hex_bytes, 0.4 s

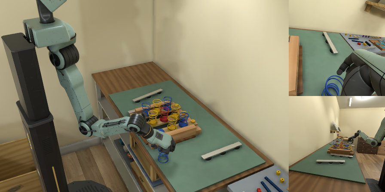R 96 1018 1119, 8 95 30, 97 0 -25, 44, tips 20 14 145, 20 100 149, 8 53 90, -13 48 79. Camera 1112, 0 52 85, 100 1 0

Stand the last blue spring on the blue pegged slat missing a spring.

7D0803894800800800B6D80F85777580F7AA774800800800800800800
